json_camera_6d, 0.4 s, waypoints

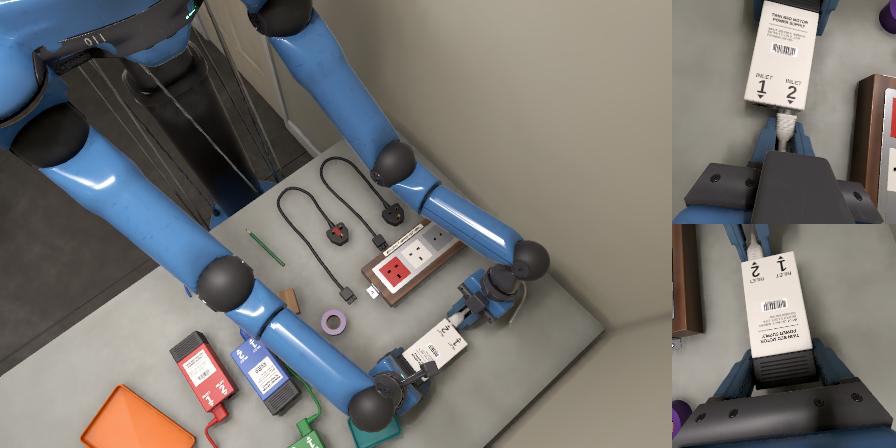R 157 310 864, 44 5 89, 60 72 -34, 74. L 275 207 906, -35 62 70, -61 -72 34, 24. Base. Camera 1752, -6 -39 -92
{"right": {"position": [0.157, 0.310, 0.864], "rotation": [0.661, -0.692, -0.289, 0.604, 0.720, -0.342], "gripper": 0.074}, "left": {"position": [0.275, 0.207, 0.906], "rotation": [-0.715, 0.307, -0.628, -0.606, -0.719, 0.340], "gripper": 0.024}, "base": [0.000, 0.000, 0.000]}

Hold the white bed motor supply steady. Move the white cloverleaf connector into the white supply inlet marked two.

{"right": {"position": [0.163, 0.306, 0.865], "rotation": [0.661, -0.692, -0.290, 0.604, 0.720, -0.341], "gripper": 0.064}, "left": {"position": [0.264, 0.215, 0.904], "rotation": [-0.717, 0.302, -0.628, -0.603, -0.720, 0.342], "gripper": 0.000}, "base": [0.000, 0.000, 0.000]}
